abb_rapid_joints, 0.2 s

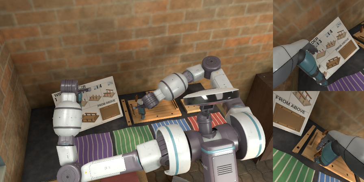R joints 139 6 -102 116 62 -88 113, 584 215 66, 0 0 -100, 100 0 0, 30, tips 21 33 154, 30 83 154, 6 84 155. L joints 41 75 32 109 77 -93 10, 593 613 247, 0 0 -100, -100 0 0, 119, tips 21 14 152, 30 -130 154, 6 -130 154. Torso joints 289. Base. Camera -582 509 1261, 76 -17 -63, -22 -97 -1
T_ROB_R: MoveAbsJ [138.7,5.9,-101.7,116.1,62.3,-88.4,112.8], vmax, fine, tool0;
T_ROB_R: g_MoveTo 30.5;
T_ROB_R: Set_thumb [21.3,32.6,153.5];
T_ROB_R: Set_index [29.8,83.3,154.5];
T_ROB_R: Set_middle [6.1,83.7,154.5];
T_ROB_L: MoveAbsJ [40.6,74.5,32.2,108.8,77.3,-93.4,10.1], vmax, fine, tool0;
T_ROB_L: g_MoveTo 119.0;
T_ROB_L: Set_thumb [21.4,13.5,151.9];
T_ROB_L: Set_index [29.9,-129.6,153.6];
T_ROB_L: Set_middle [5.8,-130.1,154.5];
Set_torso [288.9];
Set_base [0.0,0.0,0.0];

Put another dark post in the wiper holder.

T_ROB_R: MoveAbsJ [139.2,6.1,-100.7,116.1,63.2,-88.8,112.2], vmax, fine, tool0;
T_ROB_R: g_MoveTo 30.3;
T_ROB_R: Set_thumb [21.1,32.5,153.5];
T_ROB_R: Set_index [29.8,82.9,154.5];
T_ROB_R: Set_middle [6.1,83.8,154.5];
T_ROB_L: MoveAbsJ [40.6,74.5,32.3,108.8,77.3,-93.4,10.1], vmax, fine, tool0;
